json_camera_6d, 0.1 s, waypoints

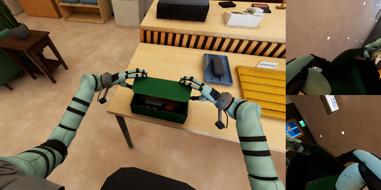R 173 -20 511, -67 -13 73, -50 -65 -57, 81, tips 13 -10 103, 18 90 104, 3 90 105. L -16 -55 546, 88 17 45, -47 47 75, 81, tips 13 11 103, 18 -90 104, 3 -89 105. Base. Head 15 46. Camera 1355, -3 -60 -80
{"right": {"position": [0.173, -0.020, 0.511], "rotation": [-0.548, 0.749, -0.372, -0.501, -0.650, -0.571], "gripper": 0.081, "thumb": [0.013, -0.010, 0.103], "index": [0.018, 0.090, 0.104], "middle": [0.003, 0.090, 0.105]}, "left": {"position": [-0.016, -0.055, 0.546], "rotation": [0.086, 0.866, -0.492, -0.470, 0.471, 0.746], "gripper": 0.081, "thumb": [0.013, 0.011, 0.103], "index": [0.018, -0.090, 0.104], "middle": [0.003, -0.089, 0.105]}, "base": [0.000, 0.000, 0.000], "head": [0.268, 0.800]}

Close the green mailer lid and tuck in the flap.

{"right": {"position": [0.170, 0.004, 0.520], "rotation": [-0.540, 0.814, -0.214, -0.541, -0.530, -0.653], "gripper": 0.081, "thumb": [0.013, -0.005, 0.104], "index": [0.018, 0.088, 0.105], "middle": [0.003, 0.089, 0.105]}, "left": {"position": [-0.019, -0.032, 0.555], "rotation": [0.104, 0.935, -0.339, -0.425, 0.350, 0.835], "gripper": 0.081, "thumb": [0.014, 0.009, 0.103], "index": [0.017, -0.086, 0.105], "middle": [0.003, -0.090, 0.105]}, "base": [0.000, 0.000, 0.000], "head": [0.266, 0.800]}
